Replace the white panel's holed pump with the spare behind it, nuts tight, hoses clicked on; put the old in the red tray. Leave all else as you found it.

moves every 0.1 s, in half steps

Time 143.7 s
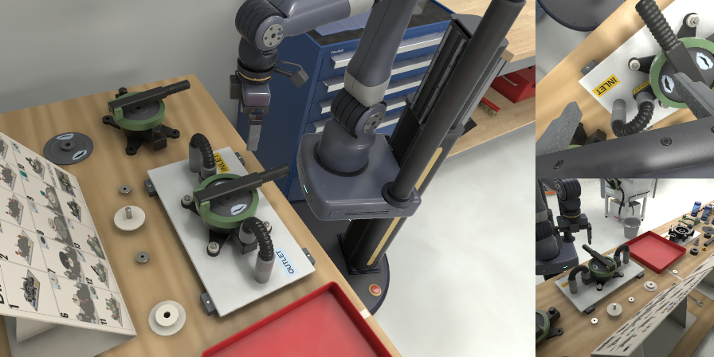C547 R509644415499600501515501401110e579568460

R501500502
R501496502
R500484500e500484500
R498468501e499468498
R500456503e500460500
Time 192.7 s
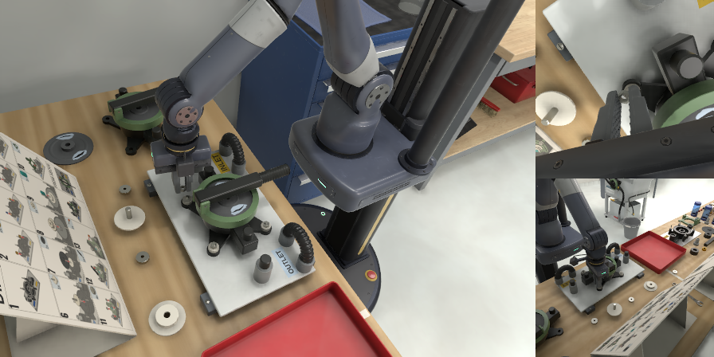C547 R477676396500600500597500525012e528556425

R495498507500598500500
R497498505500598500500
R497498505502596499500
R494500505502596499500
R494500505500596500500
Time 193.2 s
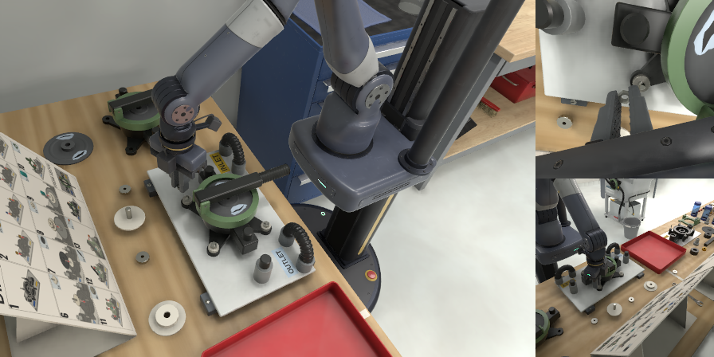C547 R475676398500600501578500438012e527556426

R495498507498598501500
R497498505500598500500
R497498505500596500500
R494500505500598500500
R495500507500596500500
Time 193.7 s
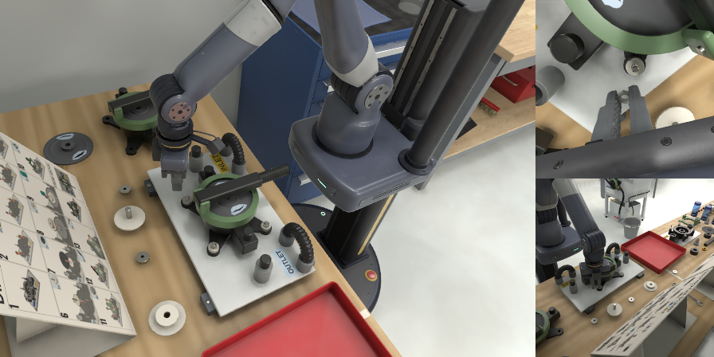C547 R473676399500600500497500400012e527556426

R495498507500598500500
R495498507500598500500
R495498507500596500500
R497502505500590500500
R498516504500568500500
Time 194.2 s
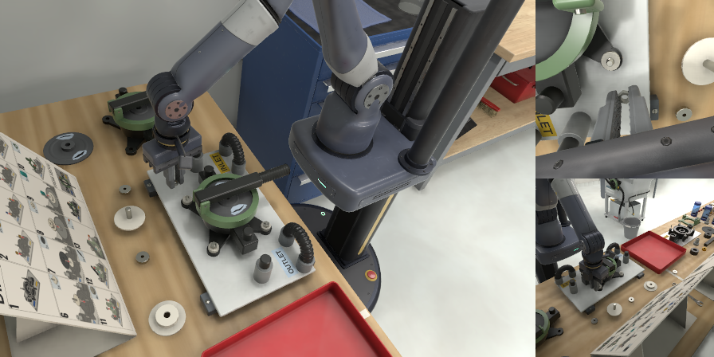C547 R472676400500600500421500438012e526557427

R500532503500542500500
R500538503500520500500
R500534500
R501524502
R501512502
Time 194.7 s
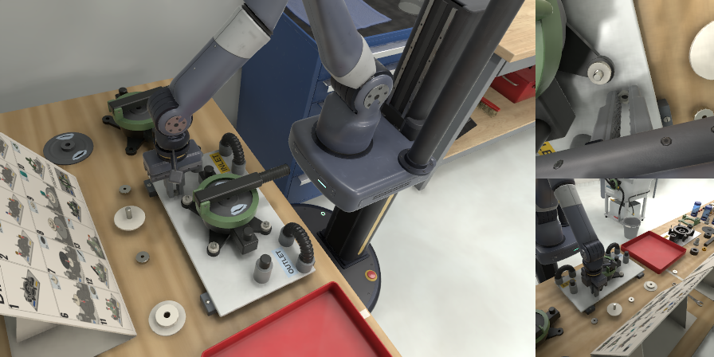C547 R472685400500600500414500449012e521561425

R501504502
R501502502500500500516
hold
hold
hold
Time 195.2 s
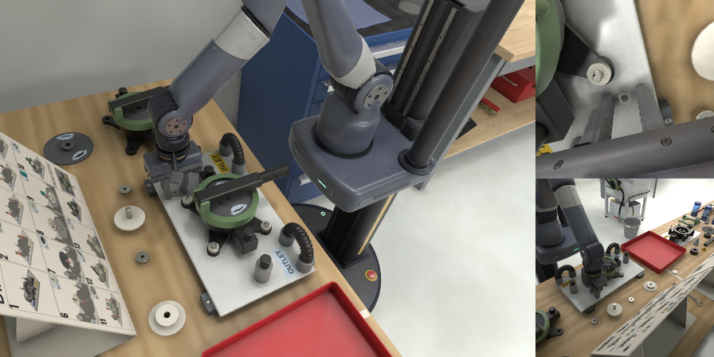C547 R472686400500600500414500449028e520561424

hold
hold
R500486500
R500472500
R504458499500498500500
R511452494500490500500
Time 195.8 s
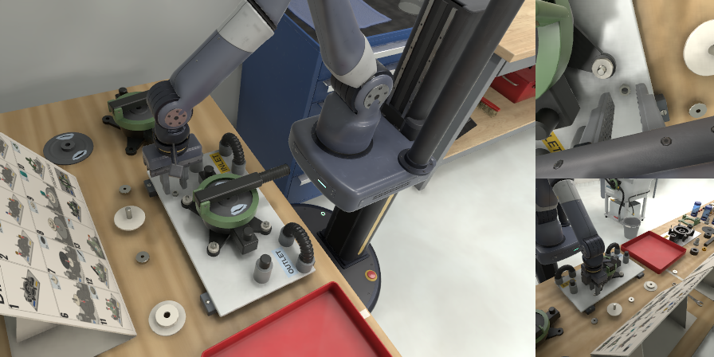C547 R472679400500600500414500448028e523559426

R523466484500474500500
R534486478500462500500
R532504477500464500500
R525516483499472498500
R514524492499484498500
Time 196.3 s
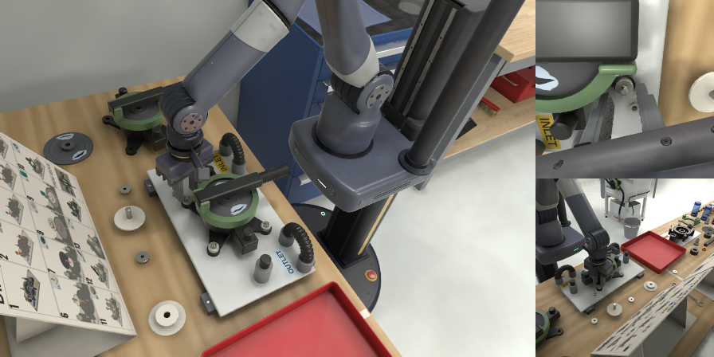C547 R479678394500600500433500426028e528556424

R503526497
R501520502
R501512502
R501506502
R501502502500500500487
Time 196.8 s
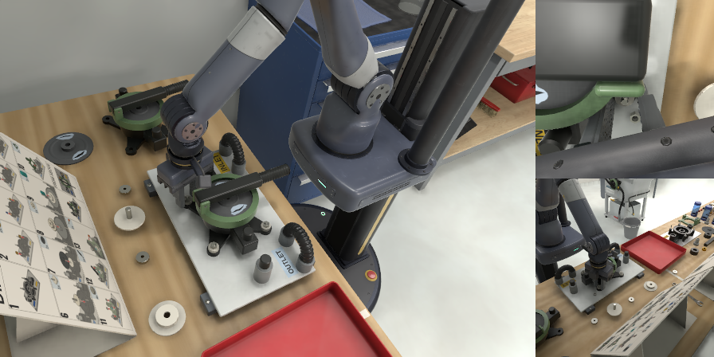C547 R479683394500600500433500426028e526558422

R500500503
hold
hold
R501500502
R501500502500500500495
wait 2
R501484502
R500470503
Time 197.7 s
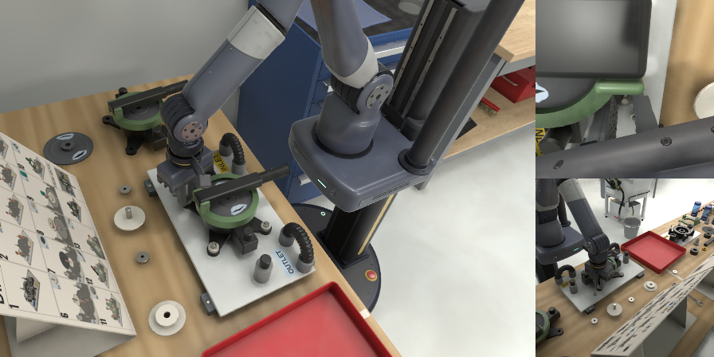C547 R479682394500600500433500426020e526558422

R492466512498508501500
R479472525500518500500
R461482544501530502500
R450496553500538500500
R459514545500534500500
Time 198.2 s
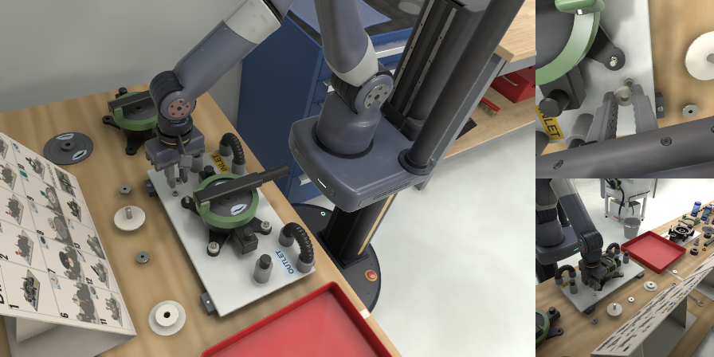C547 R472676402500600500419500441020e526557428

R474530531501522502500
R488536514501510502500
R498534504
R503524500
R503514500
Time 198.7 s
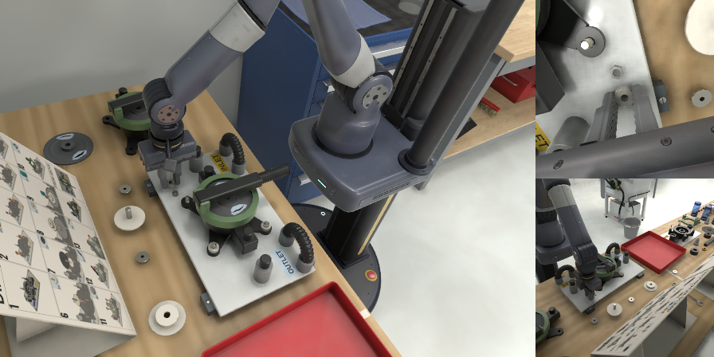C547 R468684406500600500414500450020e519561428

hold
R501502502500500500510
R501500502500500500508
hold
hold
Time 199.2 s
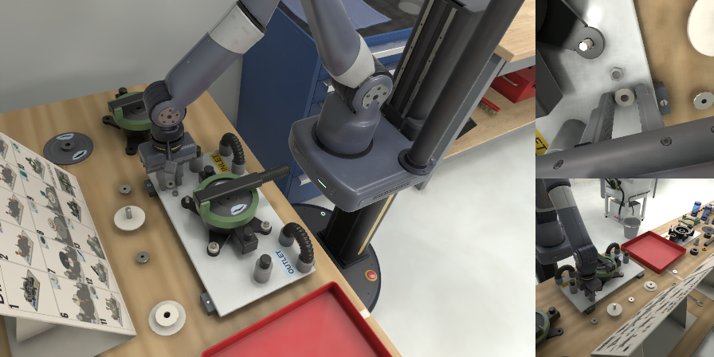C547 R468685406500600500414500450028e519562428

hold
hold
R501486502
R501466502
R501438502
R503420500
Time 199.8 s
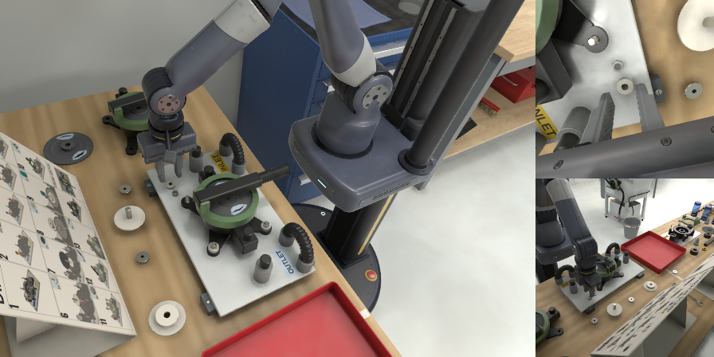C547 R468678406500600500414500450028e523558429

R511424501500506500500
R527442504499512498490
R555468507499520498500
R582488509500530500500
R594496509500536500500
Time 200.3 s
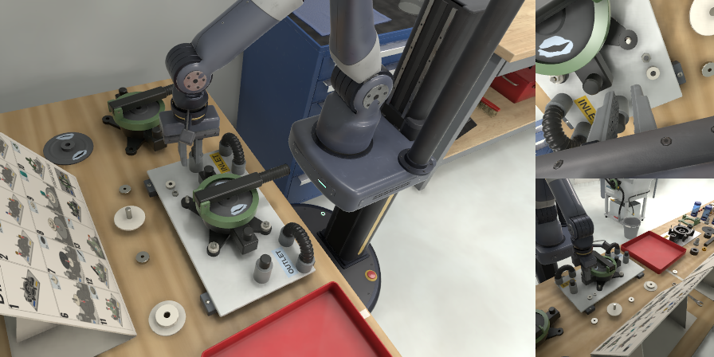C547 R482665408500600500406499467018e537549434

R598498511502540499500
R600500512502540499500
R590502510500536500500
R567508507499526498500
R543518506499516498500
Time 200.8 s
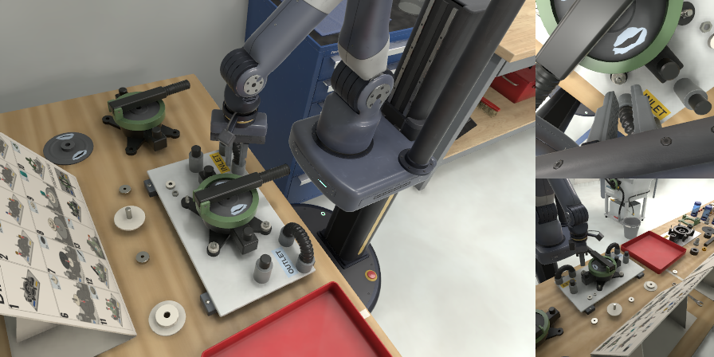C547 R505666410500600500400500497018e552543438

R520526502500508500500
R507530502
R500518503
R498506501
R500500500
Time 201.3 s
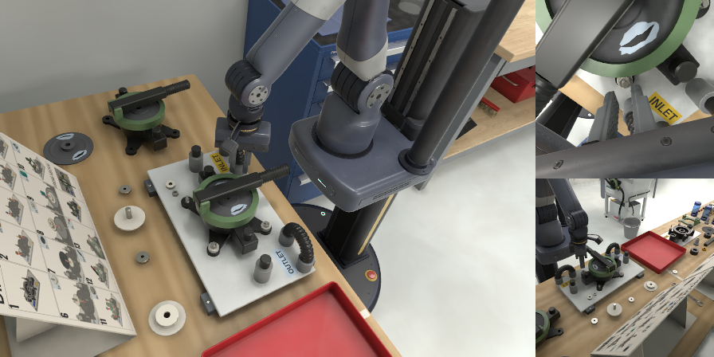C547 R506671410500600500400500500018e549544436

hold
R501500502
R500514500
R498526501
R498532501
R500532500
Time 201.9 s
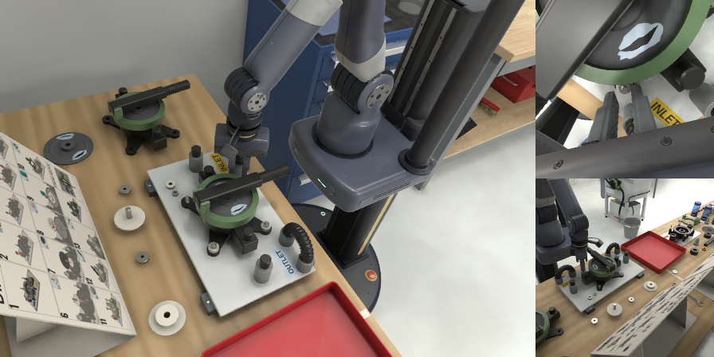C547 R506676410500600500400500500018e545546433

R500526500
R501516502
R501512502
R500508500
R500504500
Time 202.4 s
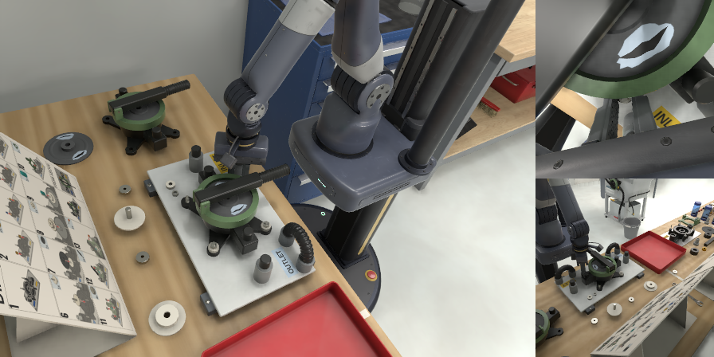C547 R506681409500600500400500500018e541548431

hold
hold
R500496503
R500494503502500499482
R501494502
hold
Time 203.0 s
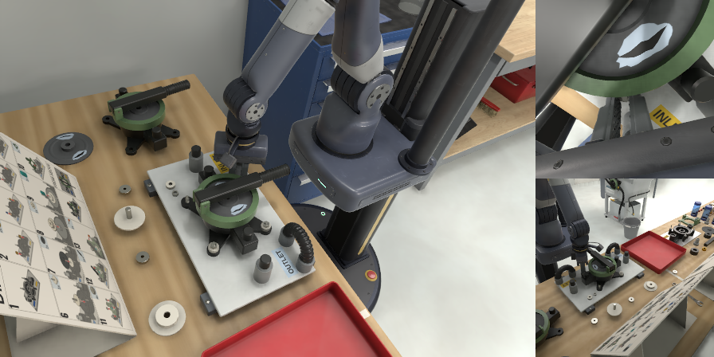C547 R506681410500600501400500500012e541548431

hold
R500498500498492501500
R500498500497454500500
R500498500499414498500
R500498500500392500500
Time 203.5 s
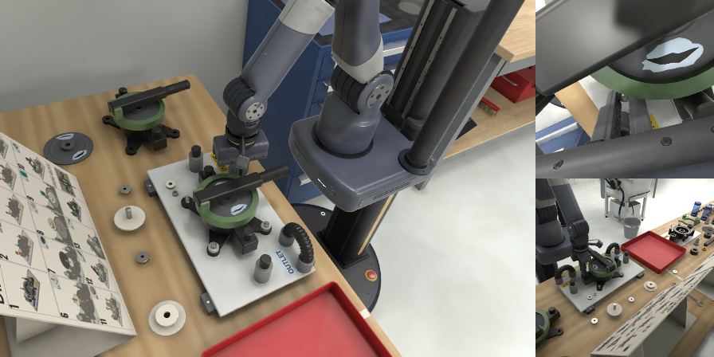C547 R506681410500600500410500457012e541548431

R501498502498390501500
R501498502498390501500
R501498502500390500500
R501498502500390500500
R501498502500390500500
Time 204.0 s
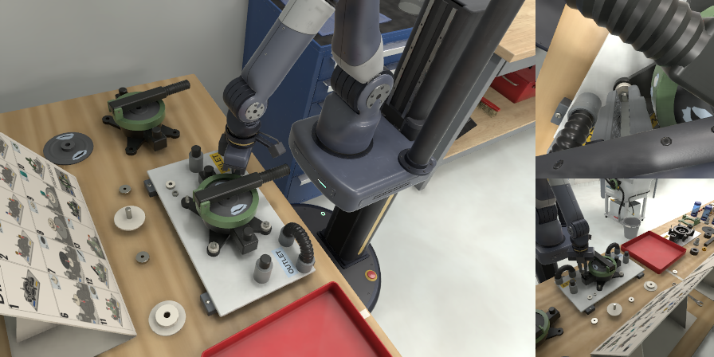C547 R506681410500600500491500400012e541548431

R501498502500392500500
R501498502500388500500
R503498503500390500500
R503498503500392500500
R503498503500390500500
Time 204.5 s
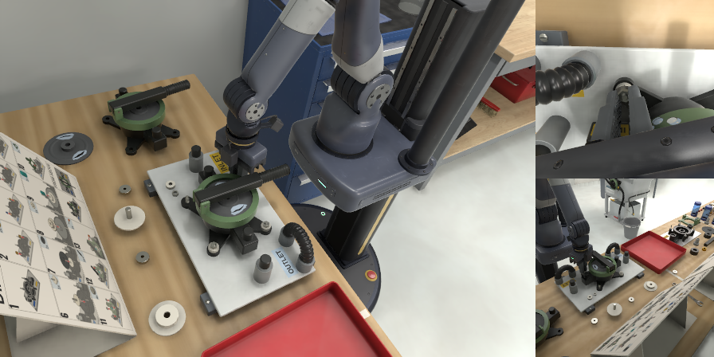C547 R506681409500600500575500434012e541548431

R503498503500390500500
R501498504500390500500
R501498504500392500500
R501498504500390500500
R500498503500390500500
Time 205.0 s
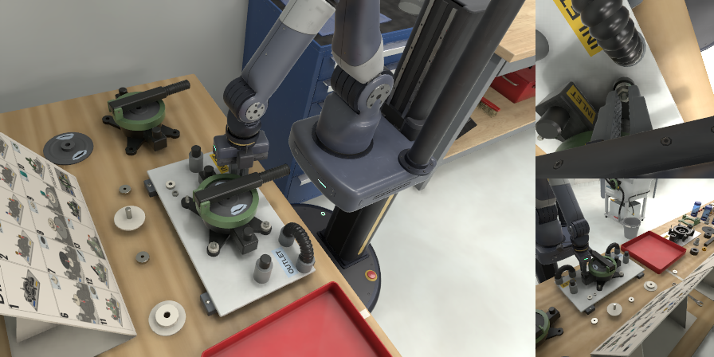C547 R506680409500600500591500540012e542548431

R500498503500392500500
R500498503500392500500
R500498503498390501500
R500498503498390501500
R500498503498390501500
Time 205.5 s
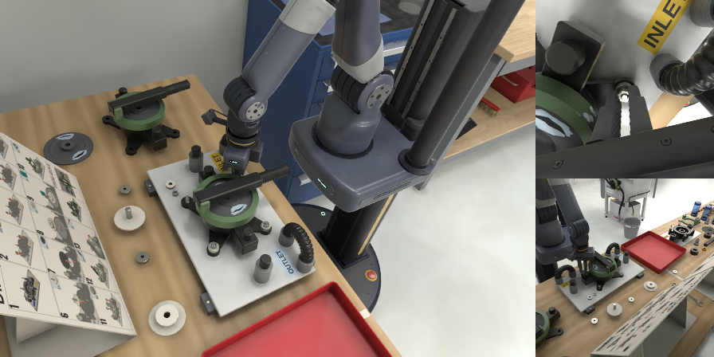C547 R506680410500600500512500599012e542548431

R500498503500396500510
R500498503500434500506
hold
hold
hold
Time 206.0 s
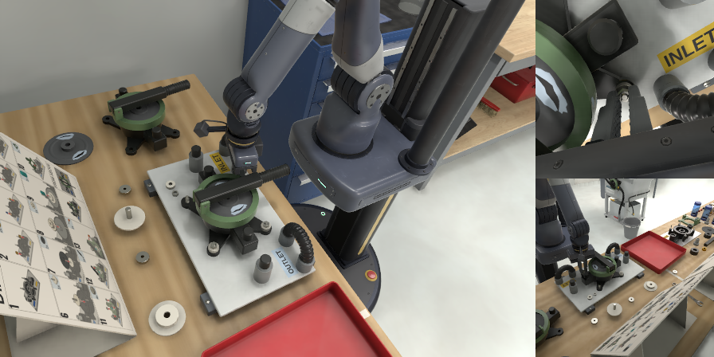C547 R506680410501600500473500596012e542548431

hold
R498498501498508501500
R500500500500548500500
R501500502500592500500
R501500502500612500500
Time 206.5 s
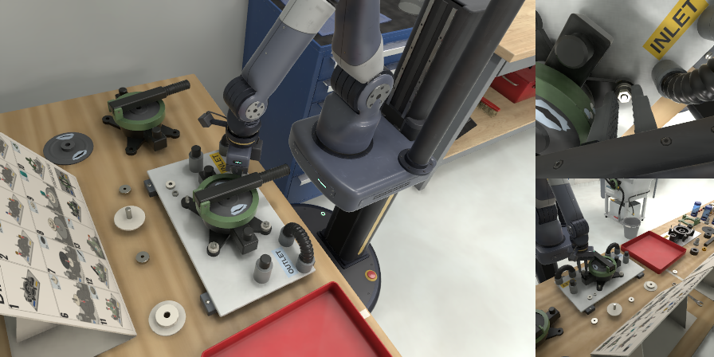C547 R506680410500600500509500600018e542548431

R501498502502614499500
R500500500502614499500
R500500500500614500500
R500500503500616500500
R500498503502616499500
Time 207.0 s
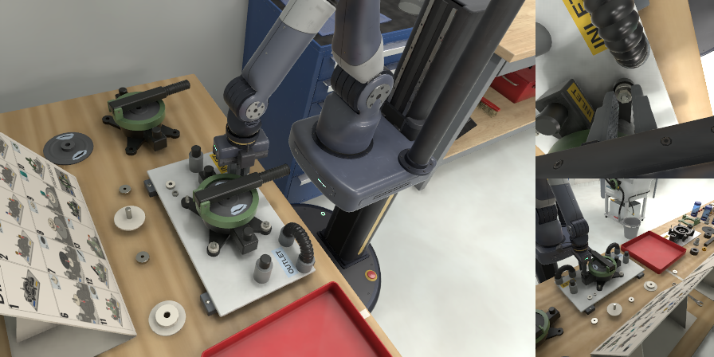C547 R506680410500600500596500528018e542548431

R500500500502614499500
R500500500500616500500
R501500502500614500500
R501498502500616500500
R500500500500616500500
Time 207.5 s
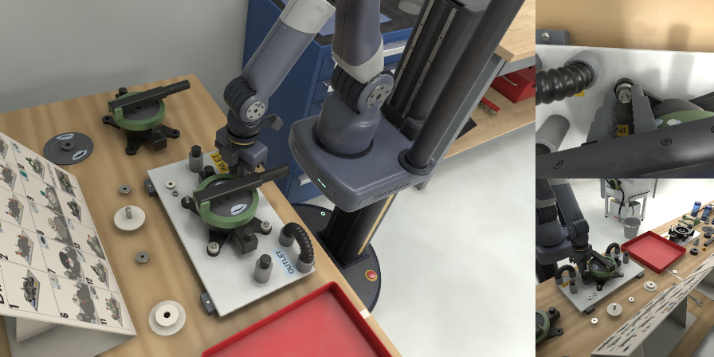C547 R506680410500600500577500436018e542548431

R500500500500616500500
R500500500502616499500
R501498502500614500500
R501500502500616500500
R500500503499614498500
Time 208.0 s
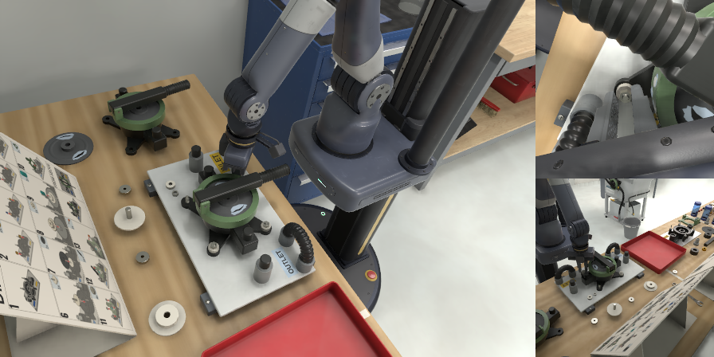C547 R506680410500600500468500405018e542548431

R498500501500614500500
R500498500500616500500
R501498502500616500500
R501500502500614500500
R501500502500614500500
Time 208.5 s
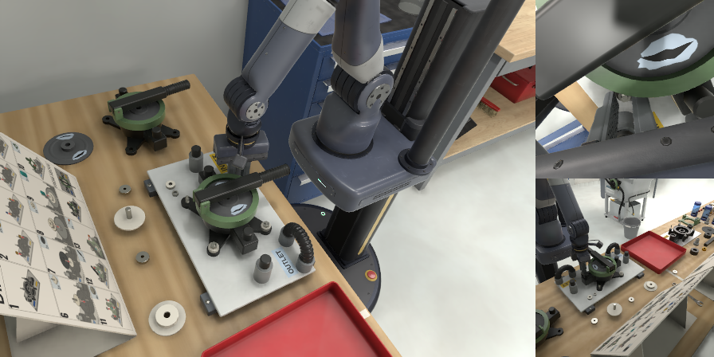C547 R506680410500600500401500484018e542548431

R500500500500610500491
R498500501500568500500
hold
R501498502500504500500
R501498502500492500500
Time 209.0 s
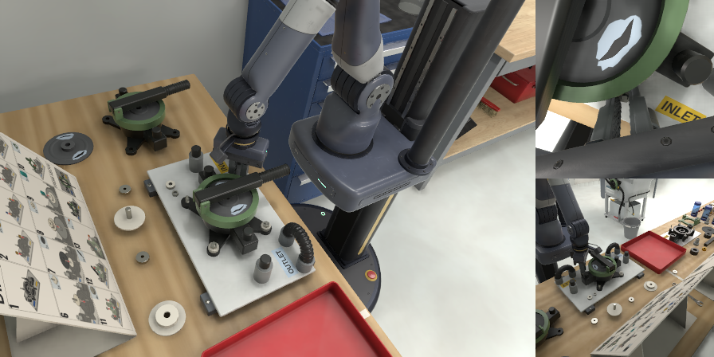C547 R506680410500600500403500526012e542548431

R501498502500450500496
R501498502500408500500
R501498502500390500500
R501498502500386500500
R501498502500384500500
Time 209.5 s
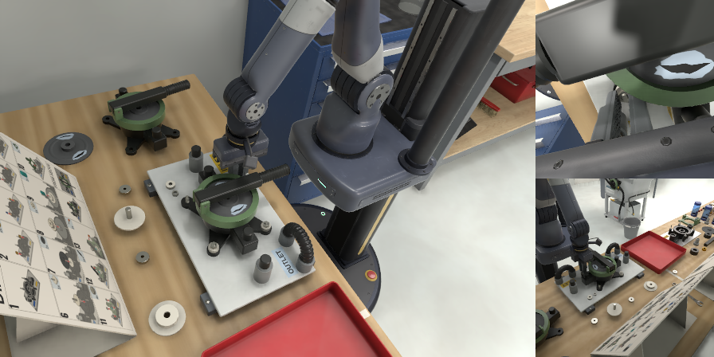C547 R506680410500600500414500449012e542548431

R501498502500384500500
R501498502500384500500
R501498502499384498500
R501498502499386498500
R501498502500384500500
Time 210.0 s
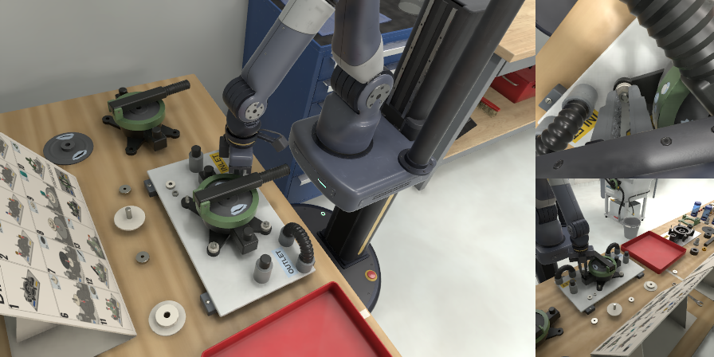C547 R506680410500600500506500400012e541548431

R501498502498384501500
R501498502498386501500
R501498502500384500500
R501498502500384500500
R500498503500384500500
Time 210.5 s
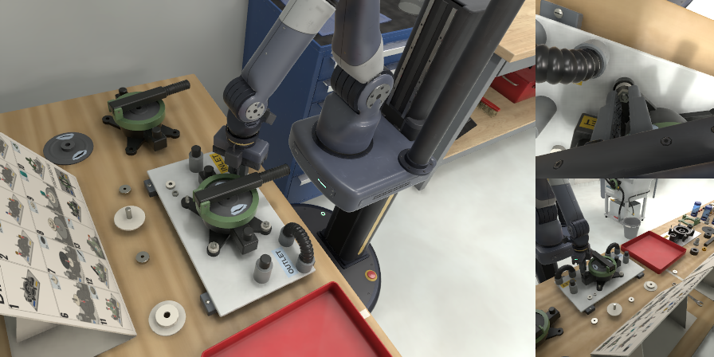C547 R506680409500600500595500470012e542548431

R500498503500386500500
R500498503500386500500
R500498503498386501500
R500498503498384501500
R500498503498384501500
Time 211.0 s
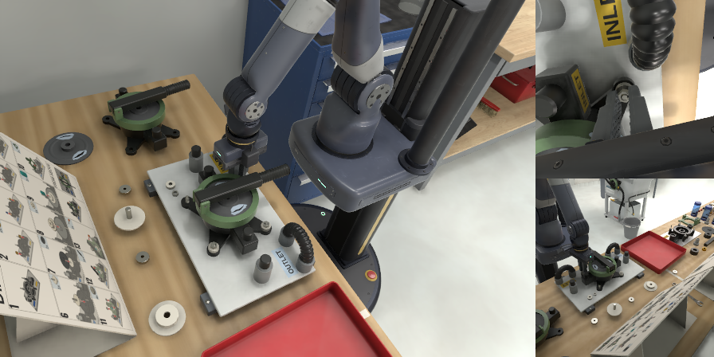C547 R506680409500600499572500570012e542548431

R500498503501386502500
R500498503501384502500
R500498503498386501500
R500498503498392501500
R500500503500434500500
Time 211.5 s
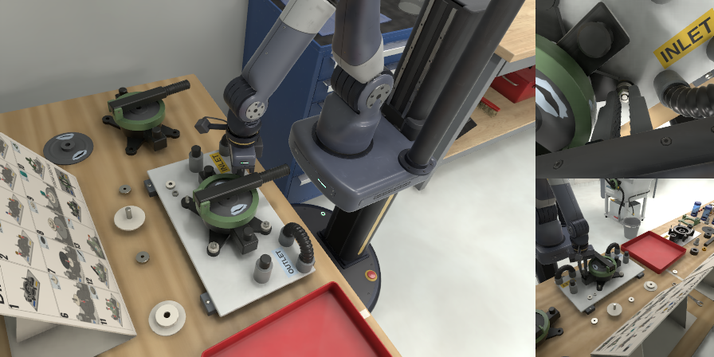C547 R506680410500600500478500598012e542548431

R500500503500476500500
R500500503500496500500
hold
R500500503500500500510
R500500503500500500505
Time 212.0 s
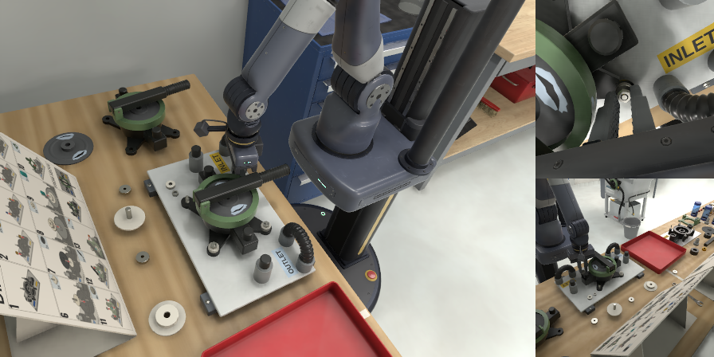C547 R506680410500600500473500596020e542548431

hold
hold
R500498500500510500500
R500498500500550500500
R500500500500592500500
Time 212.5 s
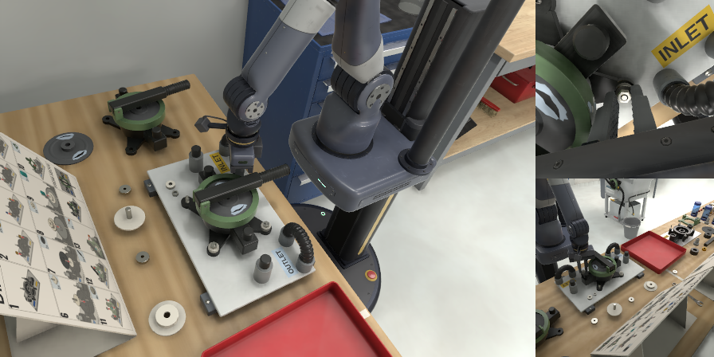C547 R506680410500600500499500600017e542548431

R501500502500612500500
R501500502502614499500
R500498500502614499500
R500500500500614500500
R500500503500616500500
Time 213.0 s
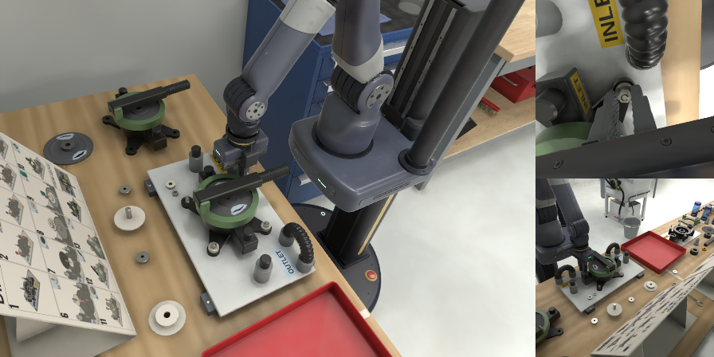C547 R506680410500600500588500548017e542548431

R500500503502616499500
R500498500502614499500
R500498500500616500500
R501500502500616500500
R501500502500614500500
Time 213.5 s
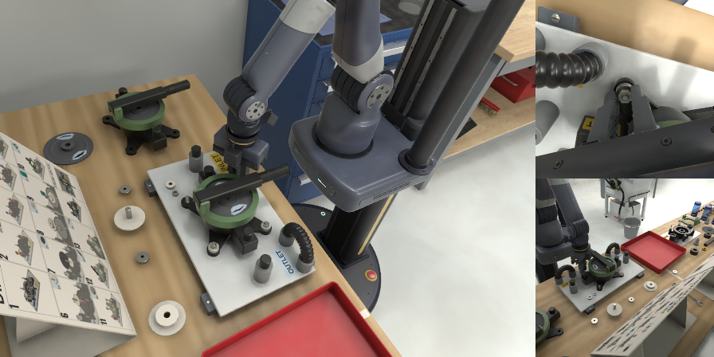C547 R506680410500600500589500454017e542548431

R501500502500616500500
R501500502500614500500
R500500500500614500500
R500500500500614500500
R498498501499616498500
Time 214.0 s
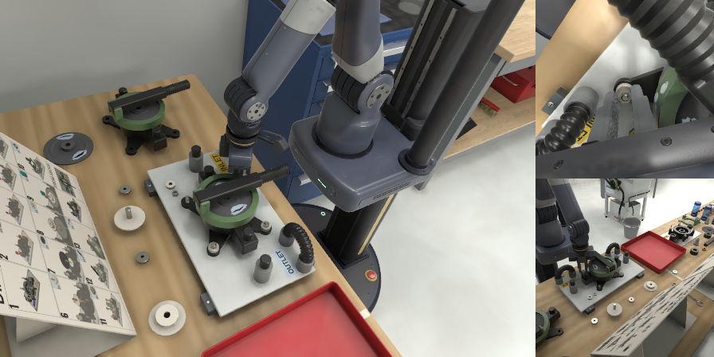C547 R506680410500600500489500401017e542548431

R500498503499614498500
R501500502502616499500
R501500502502614499500
R500500500500614500500
R500500500500616500500
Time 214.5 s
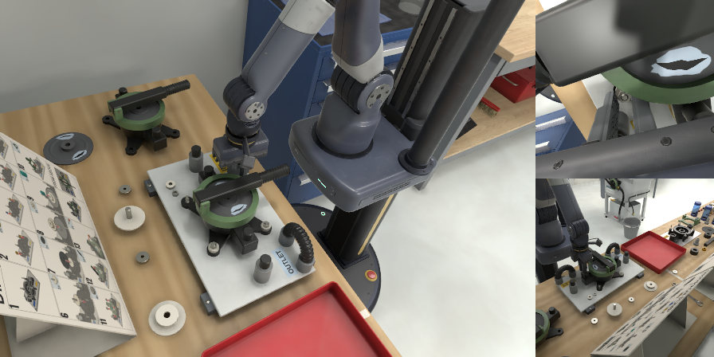C547 R506680410500600500411500454017e541548431

R501500502500614500500
R501498502500608500491
R501498502500568500500
hold
hold
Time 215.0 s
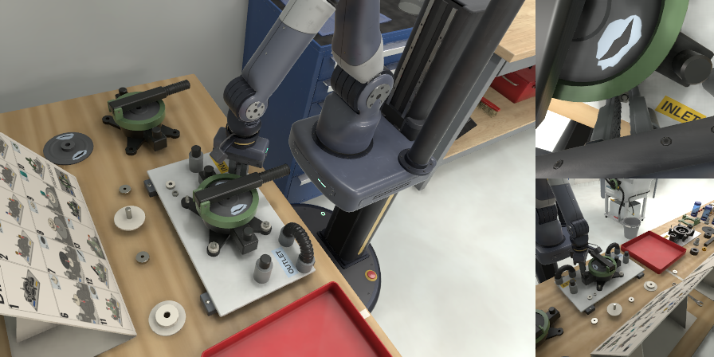C547 R506680410500600500403500525012e542548431

R500500500500492500500
R500500500500452500496
R500500500500408500500
R501500502500388500500
R501500502500386500500
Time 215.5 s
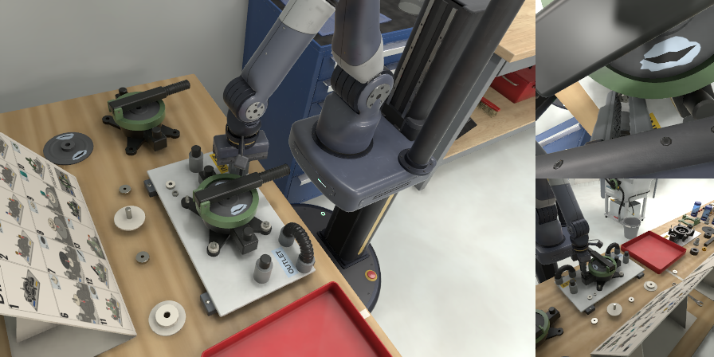C547 R506680410500600500405500469012e542548431

R501500502498384501500
R501500502498384501500
R501500502500384500500
R501500502500386500500
R501500502500384500500
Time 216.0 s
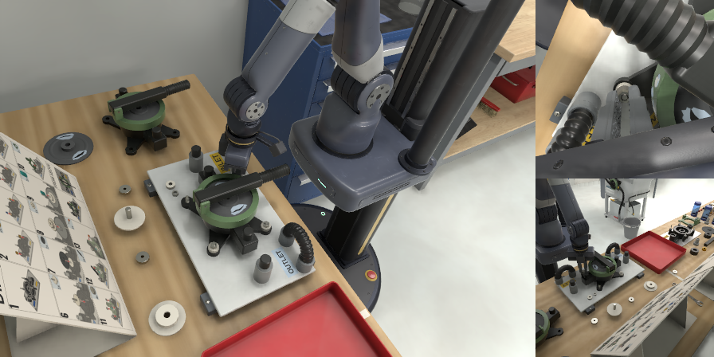C547 R506680410500600499494499400012e542548431

R501500502500384500500
R501500502500384500500
R501500502500386500500
R501500502500384500500
R501500502500386500500
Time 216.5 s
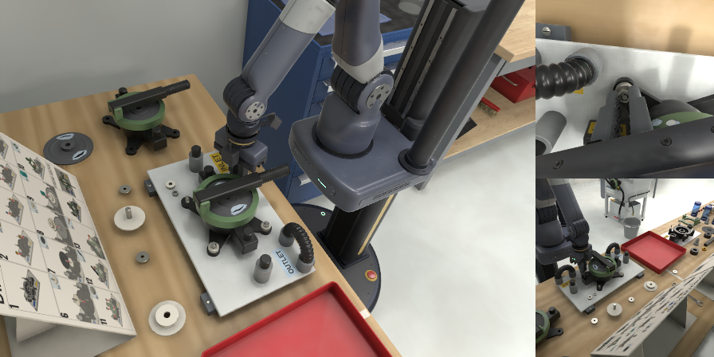C547 R506680409500600500586500450012e542548431

R501500504500384500500
R500500503500386500500
R500500503498384501500
R500500503498386501500
R500500503501384502500
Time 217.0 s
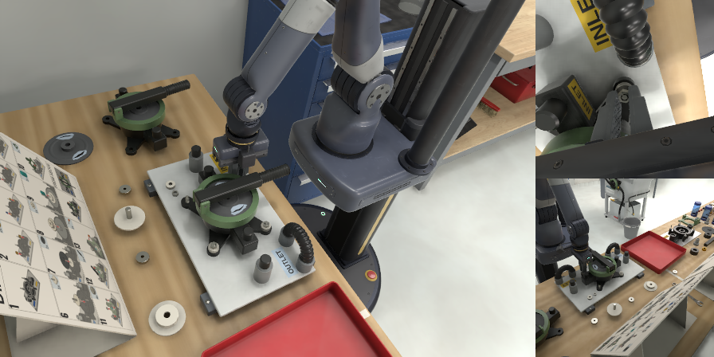C547 R506680409501600500585500553012e542548431

R500500503501384502500
R500500503498384501500
R500500503498386501500
R500500503498384501500
R500500503500394500510
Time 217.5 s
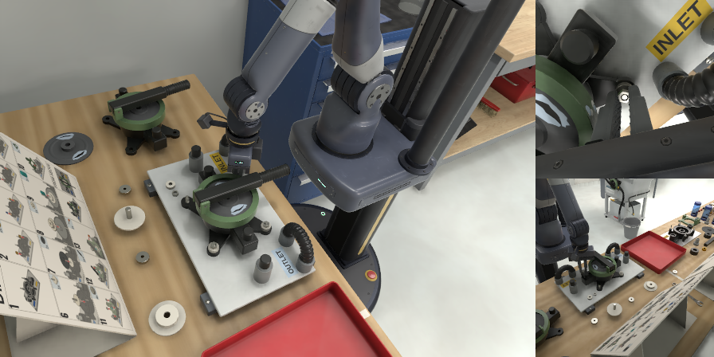C547 R506680410500600500503500600012e542548431

R500500503500434500505
hold
R500498500498496501500
R500498500500508500500
R500500500500550500500
